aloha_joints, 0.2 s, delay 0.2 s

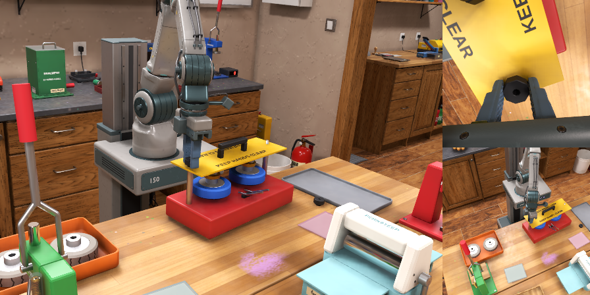R joints -7 12 -30 115 7 54 -106, 449 -138 179, 0 0 -100, 98 -18 0, 30. Torso joints 542. Base. Camera 1319 -788 599, -72 61 -33, 63 77 7
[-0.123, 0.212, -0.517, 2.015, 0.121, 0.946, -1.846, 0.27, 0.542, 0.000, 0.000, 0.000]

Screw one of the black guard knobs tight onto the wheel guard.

[-0.212, 0.221, -0.614, 2.019, 0.151, 0.943, -1.079, 0.01, 0.542, 0.000, 0.000, 0.000]
